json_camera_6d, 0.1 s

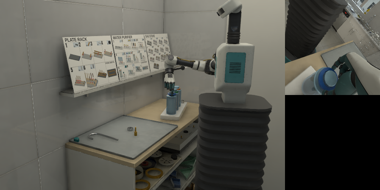R 212 -18 2005, 0 97 23, -2 23 -97, 39, tips 15 8 124, 15 81 125, 6 44 67, -10 41 59, -22 41 54. Base. Camera 654, 0 -97 -24
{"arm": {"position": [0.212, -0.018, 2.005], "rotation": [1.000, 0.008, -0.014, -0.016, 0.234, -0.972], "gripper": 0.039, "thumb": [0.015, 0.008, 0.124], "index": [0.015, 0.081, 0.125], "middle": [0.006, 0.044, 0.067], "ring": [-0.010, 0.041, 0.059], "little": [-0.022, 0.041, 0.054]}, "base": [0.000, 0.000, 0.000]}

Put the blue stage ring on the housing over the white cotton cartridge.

{"arm": {"position": [0.213, -0.013, 2.008], "rotation": [1.000, 0.009, -0.014, -0.016, 0.235, -0.972], "gripper": 0.024, "thumb": [0.015, 0.014, 0.125], "index": [0.015, 0.076, 0.125], "middle": [0.006, 0.044, 0.067], "ring": [-0.010, 0.042, 0.059], "little": [-0.022, 0.041, 0.053]}, "base": [0.000, 0.000, 0.000]}
